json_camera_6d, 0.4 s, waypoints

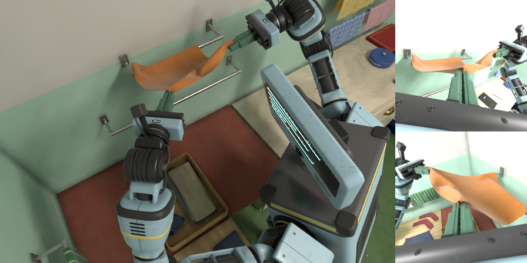R 101 -248 810, -88 47 8, -37 -76 53, 2. L -72 -87 710, 17 -75 63, 98 8 -16, 2. Base. Camera 1220, -3 -55 -83
{"right": {"position": [0.101, -0.248, 0.810], "rotation": [-0.313, -0.437, -0.843, -0.365, -0.764, 0.532], "gripper": 0.002}, "left": {"position": [-0.072, -0.087, 0.710], "rotation": [-0.072, -0.651, -0.755, 0.983, 0.083, -0.165], "gripper": 0.002}, "base": [0.000, 0.000, 0.000]}

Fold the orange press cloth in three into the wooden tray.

{"right": {"position": [0.094, -0.247, 0.752], "rotation": [-0.314, -0.436, -0.843, -0.366, -0.764, 0.531], "gripper": 0.000}, "left": {"position": [-0.057, -0.073, 0.640], "rotation": [-0.154, -0.733, -0.662, 0.978, -0.019, -0.206], "gripper": 0.000}, "base": [0.000, 0.000, 0.000]}
